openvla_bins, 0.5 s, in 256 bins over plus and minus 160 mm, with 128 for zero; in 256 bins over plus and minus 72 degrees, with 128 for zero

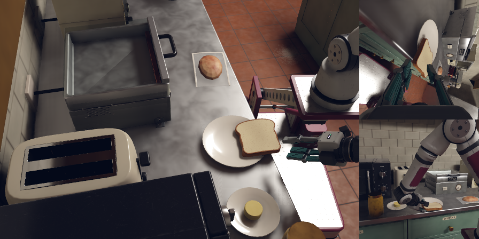R 324 79 1002, -67 2 74, -47 -79 -40, 38. Camera 881, -1 -65 -76

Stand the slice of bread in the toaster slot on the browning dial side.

126 141 145 143 115 143 80
